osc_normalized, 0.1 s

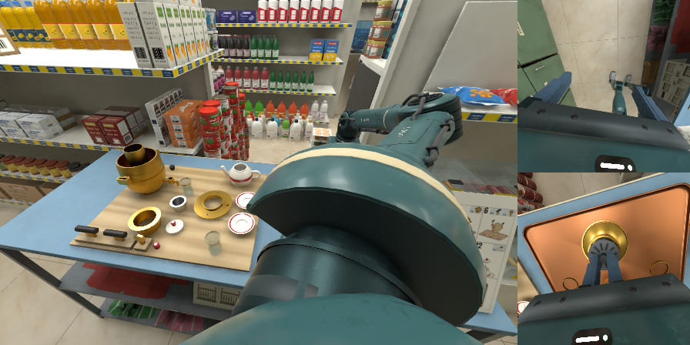R 85 -804 921, 5 -16 -98, -95 -31 0, 13. L 452 369 1133, 0 0 -100, 0 -100 0, 110. Base. Head -63 38. Camera 69 -77 1387, 36 -70 -62, -89 -46 0

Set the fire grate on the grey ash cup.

[0.002, 0.001, -0.011, 0.000, 0.000, 0.000, 0.85, 0.000, 0.000, 0.000, 0.000, 0.000, 0.000, -1.00, 0.000, 0.000, 0.000, 0.000, 0.000]
